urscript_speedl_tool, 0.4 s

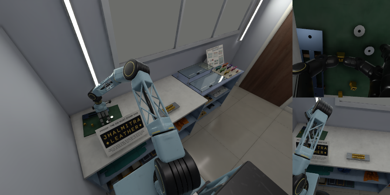R -407 889 689, 0 100 0, 47 0 -88, 8, tips 0 -18 158, 30 98 175, 0 14 160, -30 103 173. Base. Camera 1730, 0 69 72, 100 0 0

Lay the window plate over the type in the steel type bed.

speedl(in_tool([0.000, 0.000, 0.000, 0.00, 0.00, 0.00]), a=5)
rq_move(255)
set_thumb([0.000, 0.000, 0.000])
set_index([0.000, -0.009, 0.005])
set_middle([0.000, -0.004, -0.002])
set_ring([0.000, 0.000, 0.000])
set_base([0.000, 0.000, 0.000])
